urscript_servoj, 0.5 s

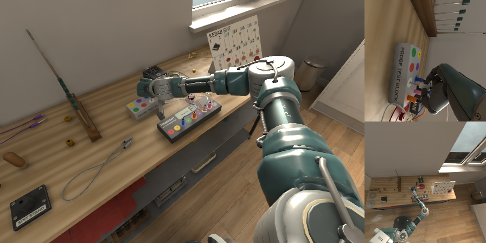R joints 85 47 -107 86 25 -29 14, 724 -226 95, 62 -45 -65, 58 81 0, 1, tips 18 35 106, 18 57 108, 7 45 62, -10 43 56, -22 42 51. Torso joints 637. Base. Camera 121 -43 595, 56 -33 -76, -51 -86 0
servoj([1.4877, 0.8214, -1.8743, 1.4958, 0.4282, -0.5101, 0.2495])
rq_move(252)
set_thumb([0.018, 0.035, 0.106])
set_index([0.018, 0.057, 0.108])
set_middle([0.007, 0.045, 0.062])
set_ring([-0.010, 0.043, 0.056])
set_little([-0.022, 0.042, 0.051])
set_torso([0.637])
set_base([0.000, 0.000, 0.0000])

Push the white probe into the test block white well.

servoj([1.4192, 0.8089, -1.8442, 1.4614, 0.3619, -0.4924, 0.2820])
rq_move(255)
set_thumb([0.021, 0.060, 0.088])
set_index([0.025, 0.032, 0.089])
set_little([-0.021, 0.041, 0.051])
set_base([0.000, 0.000, -0.0004])
